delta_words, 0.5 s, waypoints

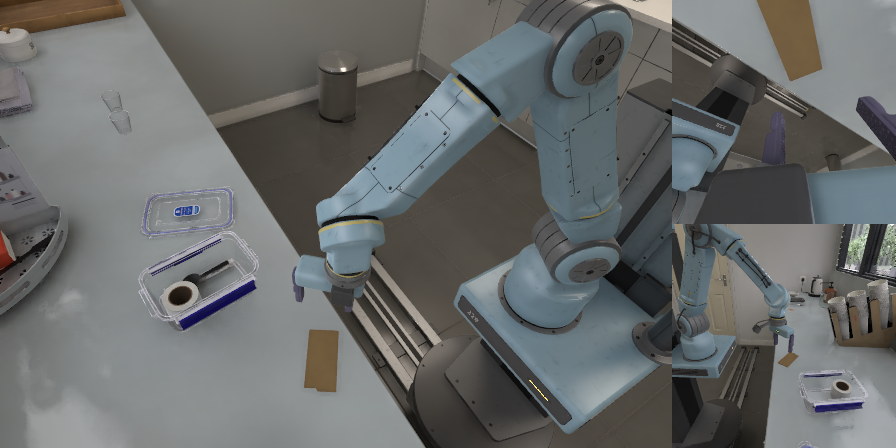R 25 611 388, 0 100 0, -98 0 22, 72. Camera 714, 1 73 68, 100 -2 0

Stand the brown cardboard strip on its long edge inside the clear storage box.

R left 5 down 75 near 25 ccw 10
